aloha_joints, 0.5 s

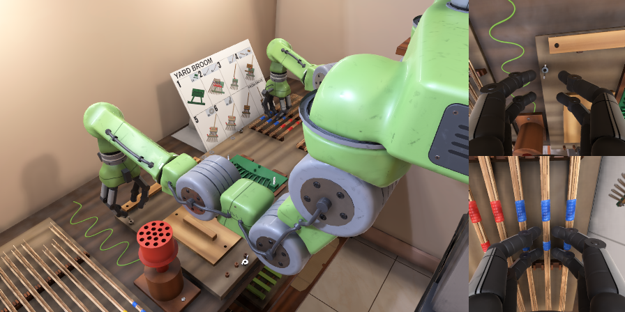R joints 27 48 24 22 37 -113 10, 622 -469 41, 1 0 -100, 100 1 1, 13, tips 18 -15 147, 18 14 147, -18 14 147, -18 -15 147. L joints 2 25 56 23 128 135 -149, 618 222 87, -5 2 -100, -12 -99 -1, 30, tips 18 23 147, 18 -23 147, -18 -23 147, -18 23 146. Torso joints 662. Base. Camera -34 554 748, 52 -61 -60, -77 -64 -2
[0.037, 0.435, 0.969, 0.403, 2.242, 2.355, -2.609, 0.23, 0.018, 0.023, 0.147, 0.018, -0.023, 0.147, -0.018, -0.023, 0.147, -0.018, 0.023, 0.146, 0.466, 0.831, 0.413, 0.379, 0.647, -1.971, 0.172, 0.11, 0.018, -0.015, 0.147, 0.018, 0.014, 0.147, -0.018, 0.014, 0.147, -0.018, -0.015, 0.147, 0.662, 0.000, 0.000, 0.000]

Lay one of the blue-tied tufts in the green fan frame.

[-0.003, 0.208, 1.110, 0.612, 2.074, 2.587, -1.986, 0.24, 0.018, 0.023, 0.147, 0.018, -0.023, 0.147, -0.018, -0.024, 0.147, -0.018, 0.023, 0.147, 0.466, 0.842, 0.398, 0.373, 0.644, -1.963, 0.170, 0.14, 0.018, -0.015, 0.147, 0.018, 0.019, 0.148, -0.018, 0.019, 0.148, -0.018, -0.018, 0.148, 0.662, 0.000, 0.000, 0.000]
